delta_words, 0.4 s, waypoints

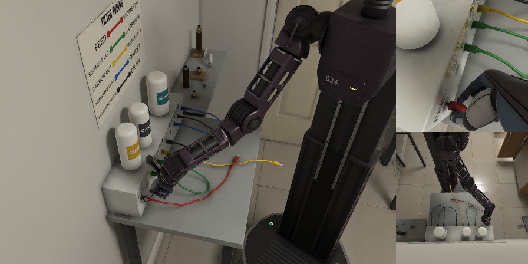R -166 953 741, -65 68 -35, 22 61 76, 7, tips 12 26 104, 13 53 105, 6 38 53, -8 36 47, -18 35 43. Base. Camera 1851, 0 67 75, 100 0 0

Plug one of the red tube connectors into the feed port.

R right 19 near 6 ccw 4 tipright 1 open 3t500498500i500501500m500500503r500499503l500499503 B500500500
